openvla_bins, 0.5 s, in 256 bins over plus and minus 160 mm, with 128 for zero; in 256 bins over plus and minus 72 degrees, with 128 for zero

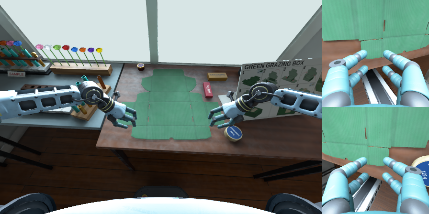R 251 68 595, -42 53 73, 91 25 34, 30, tips 19 -23 131, 19 23 131, -19 23 131, -19 -23 131. L -142 70 596, 42 53 73, 91 -24 -35, 30, tips 19 23 131, 19 -24 131, -19 -24 131, -19 23 131. Base. Head 0 54. Camera 617, 0 -59 -81

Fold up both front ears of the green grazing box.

127 153 160 128 128 128 68 128 128 128 128 128 128 128 128 128 128 128 128 129 153 160 128 127 127 68 128 128 128 128 128 128 128 128 128 128 128 128 128 128 128 128 128
